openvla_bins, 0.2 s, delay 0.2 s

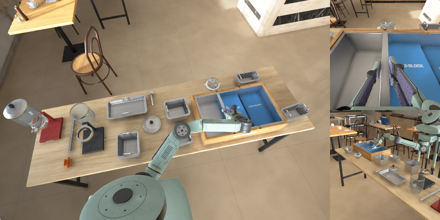R 427 2 1180, -10 -35 93, 98 -19 4, 19. Base. Camera 1194, -7 -48 -87

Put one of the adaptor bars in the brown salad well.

128 128 128 128 128 128 0 128 128 128
